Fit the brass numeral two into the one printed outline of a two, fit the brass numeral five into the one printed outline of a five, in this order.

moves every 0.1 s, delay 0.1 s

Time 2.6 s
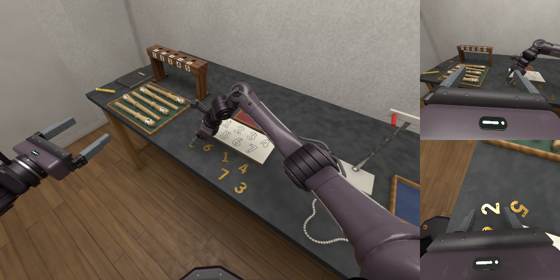C548 R484644379452586513527500596063e559588306 L425581332542507590590508457110e422626223

R500507499
hold
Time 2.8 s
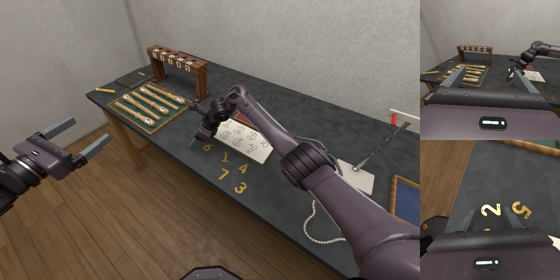C548 R484646379452587513527500596063e557588307 L425581332543507590590508457110e422626223

R500500499
hold
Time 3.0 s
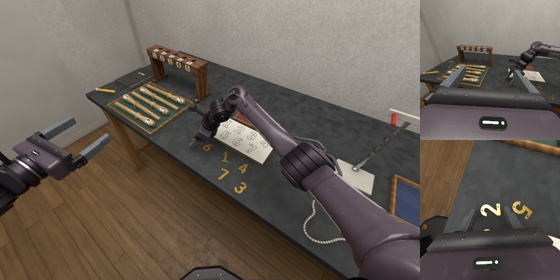C548 R484647379452587513527500596063e556588307 L425581332543507590590508457110e422626223

hold
hold
hold
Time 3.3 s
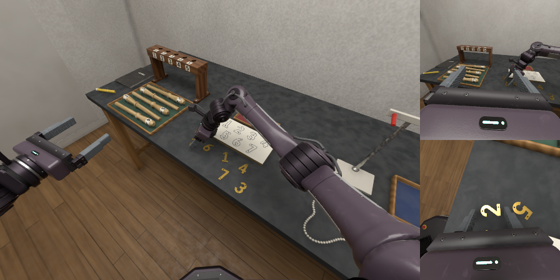C548 R484647379452587513527500596063e556588307 L425581332543507590590508457110e422626223

R502499498
R503498498
R502498498
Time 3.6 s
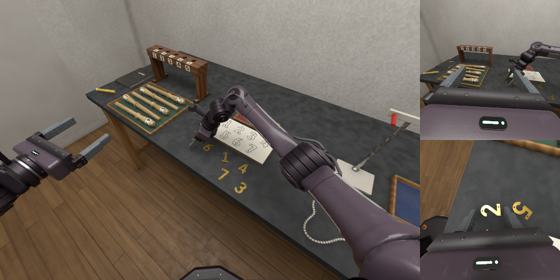C548 R484647379452587513527500596063e556588307 L425581332543507590590508457110e422626223

hold
hold
